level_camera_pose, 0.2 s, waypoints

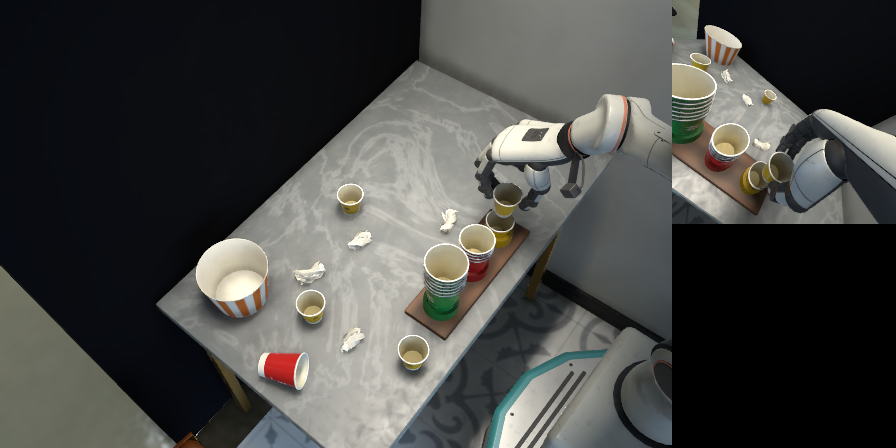R 263 1007 746, 0 100 2, -81 -1 59, 46, tips 21 31 177, 34 99 178, 9 99 178, -14 58 89, -31 56 80. Base. Camera 1152, -6 82 57, 100 7 0
R566752437500600502419499559046t500500500i500500500m500500500r500500500l500500500 B500500500

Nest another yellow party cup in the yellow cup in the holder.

R564754435499600500418499557043t500502500i500499500m500499500
